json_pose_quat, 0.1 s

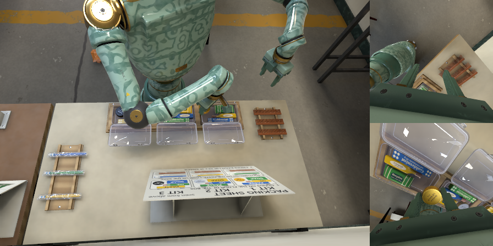R 354 -8 89, -9 -2 -100, 24 -97 0, 46. L 390 288 133, 0 -1 -100, 100 0 0, 60. Base. Camera 675 -378 883, -35 29 -89, 54 84 6
{"right": {"position": [0.354, -0.008, 0.089], "rotation": [0.005, 0.992, 0.120, -0.044], "gripper": 0.046}, "left": {"position": [0.390, 0.288, 0.133], "rotation": [0.004, 0.709, 0.706, -0.001], "gripper": 0.060}, "base": [0.000, 0.000, 0.000]}

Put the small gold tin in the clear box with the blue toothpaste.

{"right": {"position": [0.352, 0.016, 0.079], "rotation": [0.003, 0.984, 0.176, -0.040], "gripper": 0.036}}
